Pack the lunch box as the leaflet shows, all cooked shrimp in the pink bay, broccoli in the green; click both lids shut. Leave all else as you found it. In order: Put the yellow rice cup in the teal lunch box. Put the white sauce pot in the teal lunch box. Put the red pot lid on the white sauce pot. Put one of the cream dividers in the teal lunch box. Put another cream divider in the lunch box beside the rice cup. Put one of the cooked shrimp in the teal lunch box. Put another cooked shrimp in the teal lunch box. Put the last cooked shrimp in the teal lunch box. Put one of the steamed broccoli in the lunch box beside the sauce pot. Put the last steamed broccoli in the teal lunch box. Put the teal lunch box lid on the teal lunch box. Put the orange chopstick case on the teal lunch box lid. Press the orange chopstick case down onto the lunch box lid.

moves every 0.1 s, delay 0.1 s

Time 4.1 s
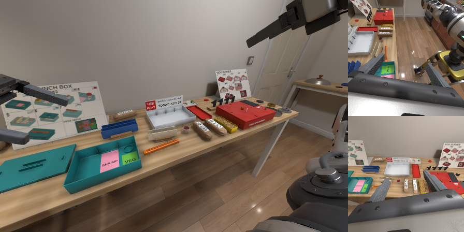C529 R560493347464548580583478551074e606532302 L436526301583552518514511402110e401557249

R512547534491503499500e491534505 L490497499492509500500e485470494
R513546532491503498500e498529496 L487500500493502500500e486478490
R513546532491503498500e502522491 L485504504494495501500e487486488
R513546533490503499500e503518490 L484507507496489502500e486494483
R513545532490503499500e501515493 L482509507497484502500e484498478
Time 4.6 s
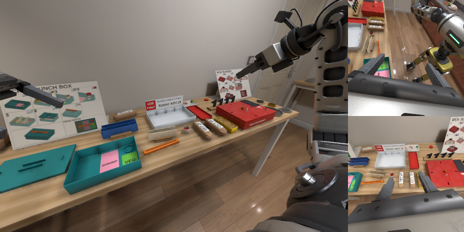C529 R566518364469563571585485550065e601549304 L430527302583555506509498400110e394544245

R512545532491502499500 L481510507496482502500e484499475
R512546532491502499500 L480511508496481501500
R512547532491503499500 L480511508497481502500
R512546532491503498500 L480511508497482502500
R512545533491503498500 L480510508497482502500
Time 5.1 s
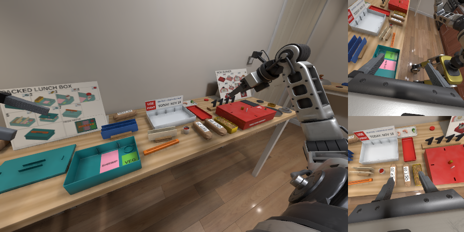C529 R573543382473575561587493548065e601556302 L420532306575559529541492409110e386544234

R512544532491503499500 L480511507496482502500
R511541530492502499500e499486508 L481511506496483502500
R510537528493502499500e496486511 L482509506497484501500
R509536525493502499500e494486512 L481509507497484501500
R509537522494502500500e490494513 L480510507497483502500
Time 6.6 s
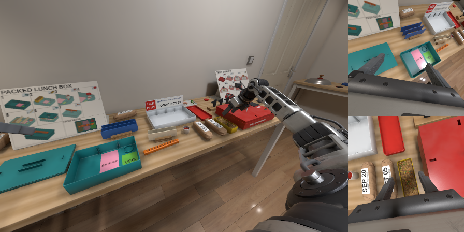C529 R581579403478587545590500544065e598550308 L390546316521572566597491479110e387556229

L488509500497491500500e510509509
L485508503497488502500e510507510
L481510505497484502500e518510518
L479511505497482502500e521510521
L479510504496482502500e522508521
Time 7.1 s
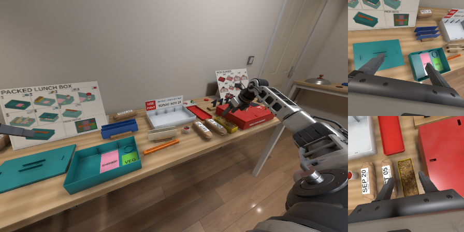C529 R581579403478587545590500544065e598550308 L381552317505576565599491504110e397565239

L479511503496482502500e521506520
L479510503496481502500e521504518
L478511503496481502500e520501518
L478510503496482502500e520499517
L480511503497485502500e517499514
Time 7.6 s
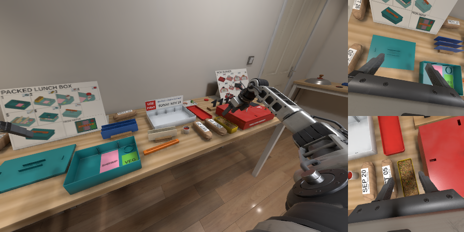C529 R581579403478586545590500544065e598550308 L369558319482580557593495537110e408568249

L482510502497488502500e513498511
L485510502497493502500e509497508
L487510503497499502500e506496507
L490510503498505501500e504496505
L493511502498511500500e501496503
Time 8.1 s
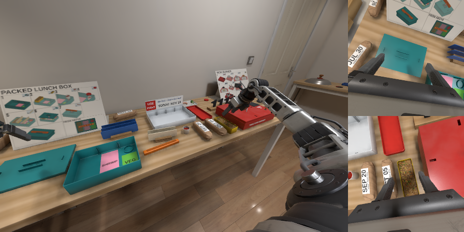C529 R581579403478586545590500544065e598550308 L361564321472582550587500549110e414566255

L496510502498515500500
L497510502499517500500
L497508501499514499500
L498506501499511499500
L500503500
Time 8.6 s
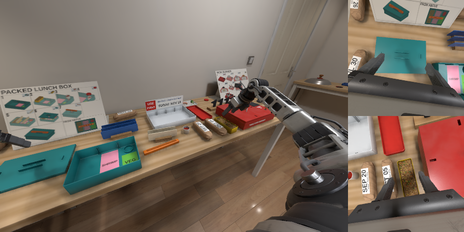C529 R581579403478586545590500544065e598550308 L359569322486584553597500525110e412564254

hold
L500500500
hold
R500502501
R499510502500499500500
R498519503
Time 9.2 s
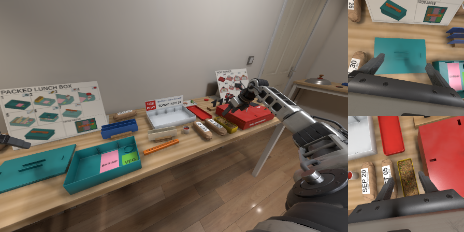C529 R581579403478586545590500544065e598550308 L359569322488584553598500522110e411564254

R499524502500499500500
R500523501
R500522500
R500521500
R500518500
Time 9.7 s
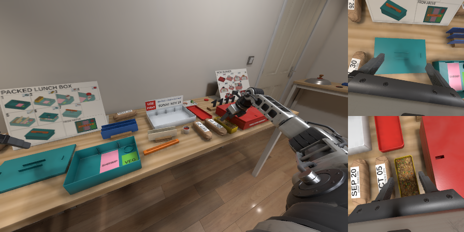C529 R581589404477586545589500545065e597554308 L359569322488584553598500522110e411564254

R500513499
R500506500
hold
R500500500
hold
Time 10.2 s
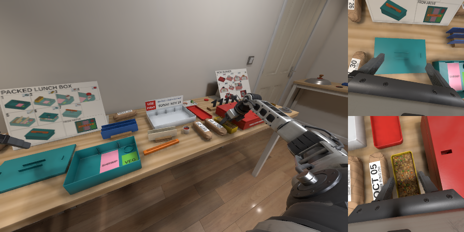C529 R581596404477586545589500545065e596556307 L359569322488584553598500522110e411564254

R500500500500500500492
hold
R500500500500500500492
hold
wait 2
R500480500
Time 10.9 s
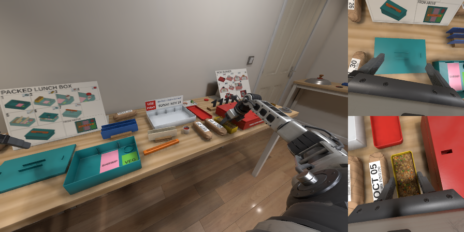C529 R581596404477586545589500545058e597556307 L359569322488584553598500522110e411564254

R500461500
R497451499e501485505
R492457496500500500500
R479470491
R467482485
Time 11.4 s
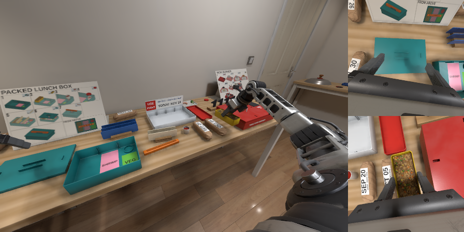C529 R579579403477587545589500545058e597551309 L359569322488584553597500522110e411564254

R456492479
R451496477e502505496
R449498477e497509500
R449499477
R449499477
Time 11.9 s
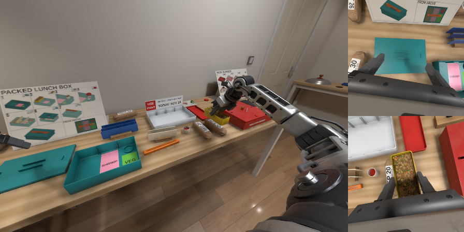C529 R557574392478587545589500545058e599551307 L359569322488584553597500522110e411564254

R450498476
R449498476
R449498477500501500500
R449498477
R449498477e467518516
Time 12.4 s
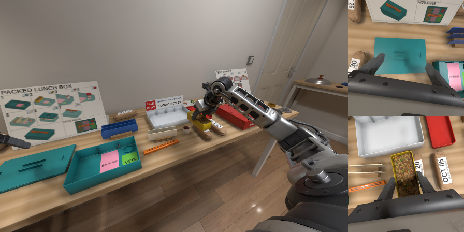C529 R529574380478587545590499544058e590557313 L359569322488584553597500522110e411564254

R449498476
R449498477
R450498477500500501500e463505515
R450499476e465499515
R449498476e466491516
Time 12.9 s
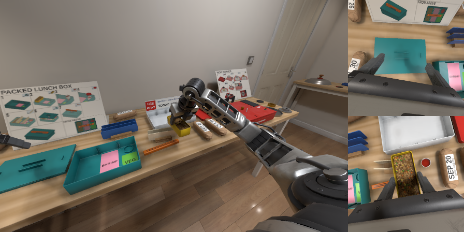C529 R502573368478587545590500544058e571564321 L359569322488584553597500522110e411564254

R449498477e465484516
R450498477e464482514
R450499476e461483511
R450499476e457485508
R449498476e456482506
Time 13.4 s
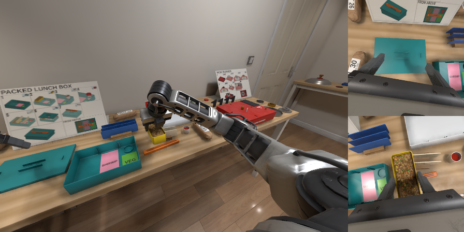C529 R475572356478586545590500544058e552557329 L359569322488584553597500522110e411564254

R450498476e454483502
R450497477e455481499
R450498477e452485494
R450498477500501500500
R449498476
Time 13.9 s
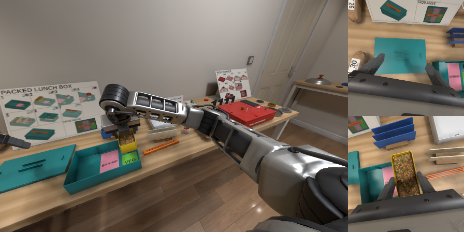C529 R448572343478587545590500544058e527547330 L359569322488584553597500522110e411564254

R449498476
R450498476
R452499477
R459503481
R469509486
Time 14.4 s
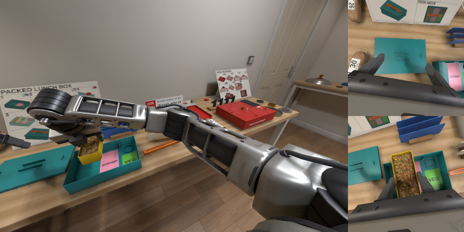C529 R421571331479587545591499542058e501542318 L359569322488584553597500522110e411563254

R483513493
R494514498500500501500
R500509500
R501503500
hold
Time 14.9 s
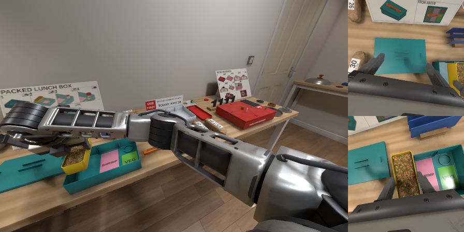C529 R412577327479586545591500542058e494543312 L359569322488584553597500522110e411563254

hold
hold
R501510500
R501521499
R501526499
R500524500
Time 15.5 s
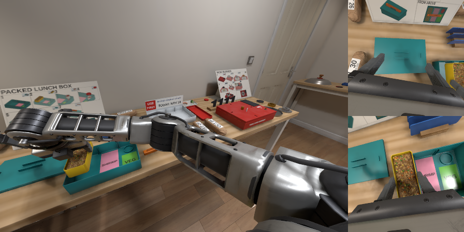C529 R412581327478586545590500543058e495546312 L359569322488584553598500522110e411563254

R500523500
R500523500
R500519500
R500513500
hold
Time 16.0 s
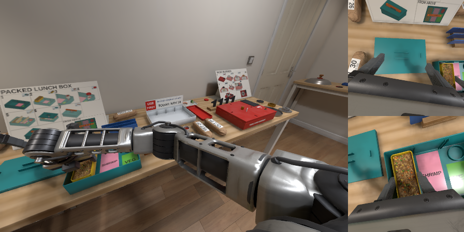C529 R412594327479587545591500543058e496552311 L359569322488584553598500522110e411563254

R501501499
hold
hold
R500502500500501500510
R500502500500501500504
R501491500
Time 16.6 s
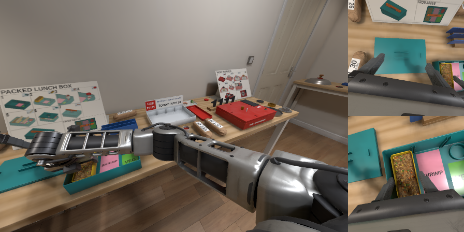C529 R412595327479586546591500542067e495553311 L359569322488584553598500522110e411563254

R501472500
R510464506
R524472513500501500500
R536484520500502500500
R543492523500503500500
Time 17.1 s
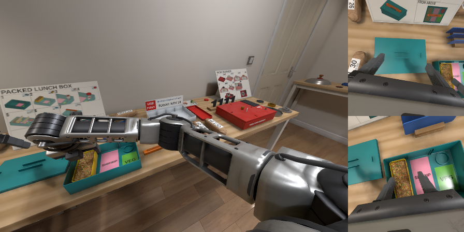C529 R417584330479586546591500542062e499548316 L359569322488584553598500522110e411563254

R547496525500503499500
R549497526499503499500e544507520
R549497526499503500500
R548498525500503500500
R548497525500503499500
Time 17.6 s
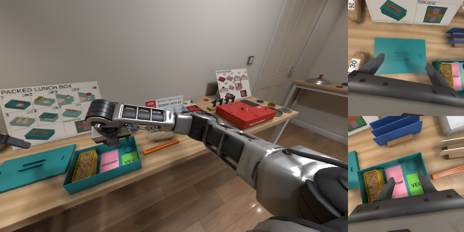C529 R445581344481586547593501536062e522551327 L359569322488584553598500522110e411564254

R548496526500503499500
R548497526500503499500
R548497526500503500500
R548497525500503500500
R548496526500503500500
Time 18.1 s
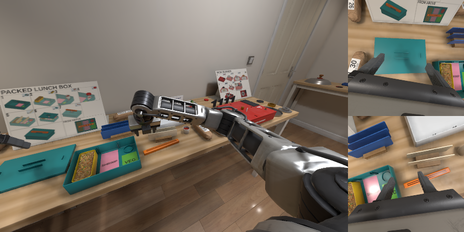C529 R471579357484586548595500531062e547550331 L359569322488584553598500522110e411564254

R548496526500503500500
R548496526500503500500
R548497525500503499500
R548497525500503499500
R548497526500503500500
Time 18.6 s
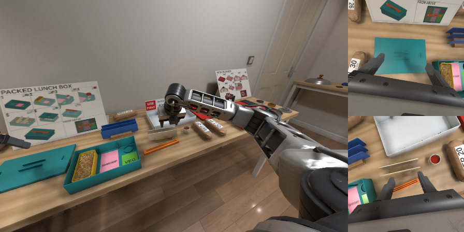C529 R497577371487586549596500526062e570548328 L359569322488584553598500522110e411564254

R549497526500503500500
R544499523500502500500
R534505518500502500500
R522511512
R510514506
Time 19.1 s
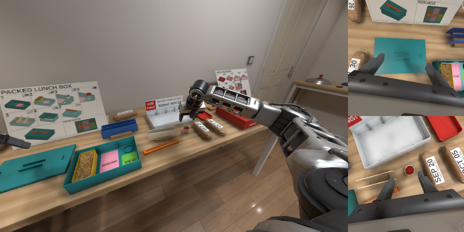C529 R519577382489587549598500522062e585544320 L359569322488584553598500522110e411564254

R502513501
hold
hold
hold
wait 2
R498510505500500500492
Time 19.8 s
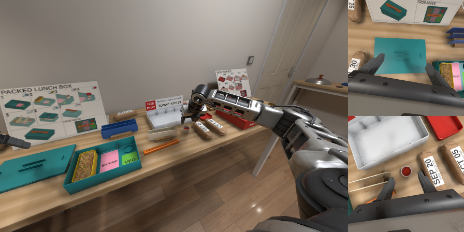C529 R520581383489586549598500522062e587545319 L359569322488584553598500522110e411564254

R497521510
R497526512499500500493
R497524511
R498522509
R498520507
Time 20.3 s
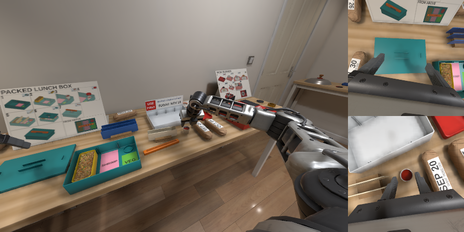C529 R519591388489587548598500522047e584548320 L359569322488584553598500522110e411564254

R499516504
R499512502
R500506501
hold
hold
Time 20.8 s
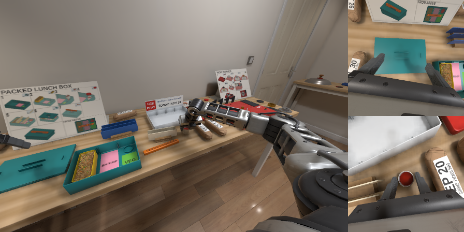C529 R518598390489587548598500522047e583551321 L359569322488584553598500522110e411564254

R500500500
R500500500500500500495
hold
R500500500500500500495
hold
R500500500500500500495
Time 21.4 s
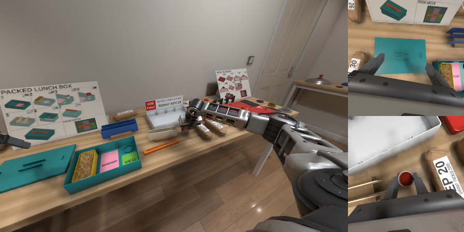C529 R518598390489587548598500522038e583551321 L359569322488584553598500522110e411564254

hold
R500500500500500500495
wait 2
R500481500
R500463500
R498455499e499485504
R494460497
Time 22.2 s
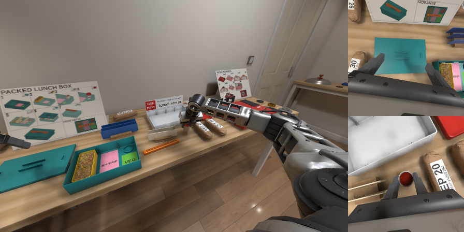C529 R518591390489587548598500522037e583548321 L359569322488584553598500522110e411564254

R483470493500501500500
R471480487
R461489482
R456494479500501500500
R453498478
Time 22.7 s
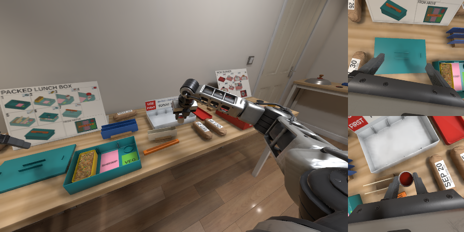C529 R507576385489587549598500521037e575546326 L359569322488584553597500522110e411564254

R452498478500501500500
R453498477
R453497477
R453497477500501500500
R453498478
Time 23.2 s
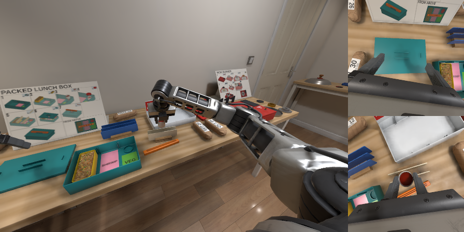C529 R482575373490587549598500520037e555548331 L359569322488584553597500522110e411564254

R453497478
R453497478500501500500
R453497478
R454499478
R462504482500500501500
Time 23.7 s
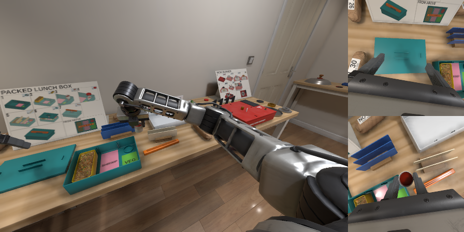C529 R457574361492587549598500518037e530547330 L359569322488584553597500522110e411564254

R473509487
R487513493
R496514497500500500500
R500509500
R500503501
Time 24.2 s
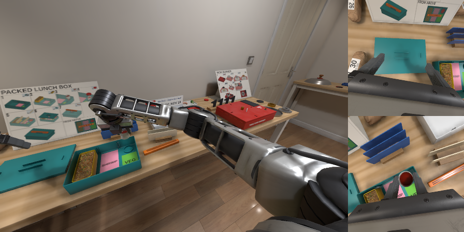C529 R444579355491587549598500517037e519548327 L359569322488584553597500522110e411564254

hold
hold
hold
R500513500
R499527500
R500533501
